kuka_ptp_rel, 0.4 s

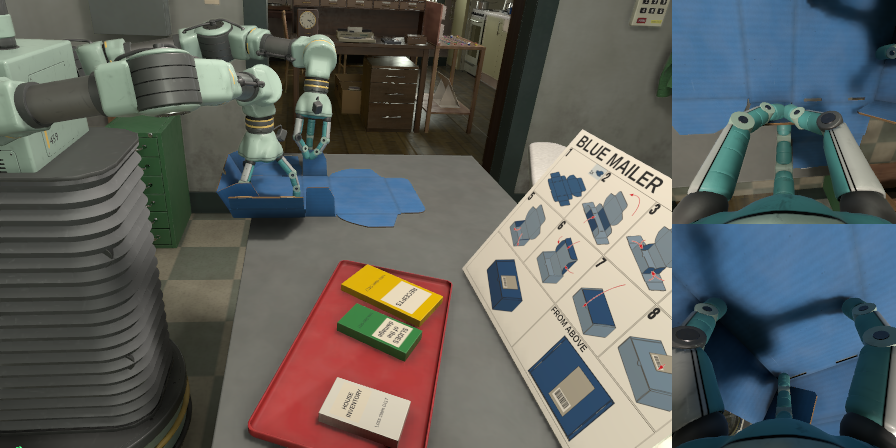R joints 104 13 -108 87 -102 91 -78, 516 -25 856, 0 0 -100, 51 -86 0, 137, tips 0 -76 147, 66 38 146, -66 38 147. L joints 102 16 -109 48 -88 102 -152, 628 118 901, -10 -24 -97, -84 -49 21, 0, tips 0 7 145, 6 -2 146, -8 -5 147. Torso joints 247. Base. Camera 582 -1014 1308, 9 88 -47, 100 -8 4

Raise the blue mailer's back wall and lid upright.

R: PTP_REL {A1 0.02, A2 0.01, A3 0.02, A4 0.08, A5 -0.03, A6 0.01, A7 0.07}
R: GRIP(121.8)
R: SET_index({index_x 0.0, index_y -0.8, index_z 1.3})
L: PTP_REL {A1 1.78, A2 8.05, A3 2.96, A4 19.76, A5 -3.81, A6 -13.26, A7 16.11}
L: GRIP(25.6)
